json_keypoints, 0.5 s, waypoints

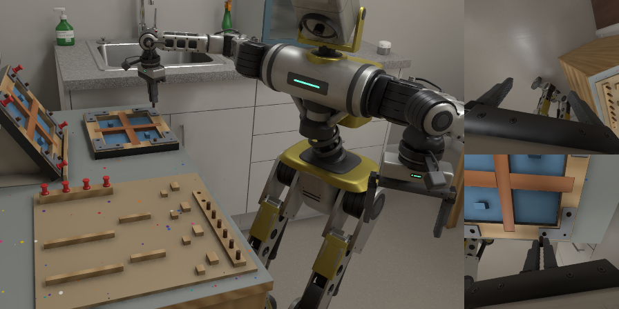R 69 -643 91, -7 2 -100, -17 -99 -1, 8. L 330 370 204, 0 0 -100, 42 -91 0, 110. Base. Camera 1069 597 671, -68 -58 -45, -67 74 6
{"right": {"points": [76.8, -644.6, 210.2, 71.3, -628.6, 90.6, 66.5, -656.6, 90.4]}, "left": {"points": [329.7, 369.6, 324.3, 357.1, 310.7, 204.2, 302.1, 428.5, 204.3]}, "base": [0.0, 0.0, 0.000]}

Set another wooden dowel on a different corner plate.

{"right": {"points": [71.3, -649.3, 198.1, 65.4, -637.4, 78.5, 61.6, -657.2, 78.4]}, "left": {"points": [329.7, 369.4, 323.9, 357.1, 310.5, 203.8, 302.0, 428.3, 204.0]}, "base": [-0.1, -0.1, 0.000]}
